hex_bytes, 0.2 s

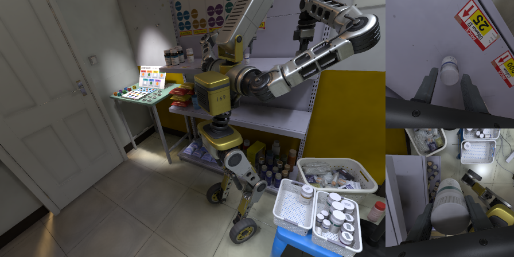R 468 248 878, 0 100 0, -34 0 -94, 51. L 335 287 1338, 0 100 0, -100 0 -1, 39. Base. Camera 1448, -8 53 84, 99 15 0

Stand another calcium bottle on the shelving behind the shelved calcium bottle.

800800800800800800A019317CF68B81081B801A51800800800
